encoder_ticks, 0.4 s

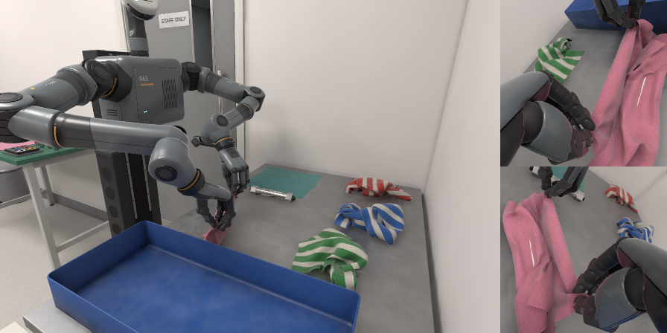R joints 32 73 -43 104 101 -51 -44, 545 -258 897, 1 2 -100, 39 92 2, 0, tips 18 45 120, 24 58 124, 6 56 123, -13 52 121. L joints 63 40 -89 118 23 -68 85, 475 -60 898, 1 -1 -100, -93 37 -1, 0, tips 16 -45 121, 24 -57 124, 6 -57 124, -13 -52 121. Torso joints 693. Base. Camera 920 -754 1260, -45 83 -32, 88 48 0
2410,2875,1562,3230,3192,1464,1549,0,18,45,120,24,58,124,6,56,123,-13,52,121,2764,2503,1030,3392,2309,1273,3020,0,16,-45,121,24,-57,124,6,-57,124,-13,-52,121,693,0,0,2048

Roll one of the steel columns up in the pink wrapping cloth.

2386,2924,1586,3277,3217,1468,1556,1,20,59,114,23,44,118,6,52,121,-13,53,121,2782,2502,1028,3430,2319,1238,3040,0,20,-62,113,23,-45,119,6,-51,122,-13,-52,121,692,0,0,2048
